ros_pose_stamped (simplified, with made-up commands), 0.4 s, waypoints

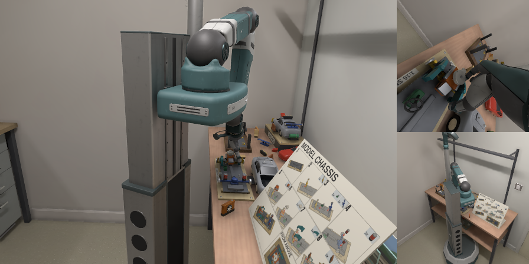R 77 373 53, 31 3 -95, -38 92 -10, 42, tips 15 7 124, 15 83 125, 6 45 62. Base. Camera 353 -717 539, -38 87 -32, 91 41 3
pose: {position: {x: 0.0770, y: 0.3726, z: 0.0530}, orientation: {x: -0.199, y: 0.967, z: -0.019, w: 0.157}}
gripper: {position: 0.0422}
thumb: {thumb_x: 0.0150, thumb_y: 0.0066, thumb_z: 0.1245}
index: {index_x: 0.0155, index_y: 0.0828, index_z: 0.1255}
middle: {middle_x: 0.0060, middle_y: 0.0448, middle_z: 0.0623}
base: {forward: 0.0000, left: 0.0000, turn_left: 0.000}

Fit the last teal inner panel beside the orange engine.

pose: {position: {x: 0.0766, y: 0.3723, z: 0.0490}, orientation: {x: -0.199, y: 0.967, z: -0.019, w: 0.157}}
gripper: {position: 0.0272}
thumb: {thumb_x: 0.0161, thumb_y: 0.0192, thumb_z: 0.1236}
index: {index_x: 0.0162, index_y: 0.0712, index_z: 0.1245}
middle: {middle_x: 0.0060, middle_y: 0.0448, middle_z: 0.0622}
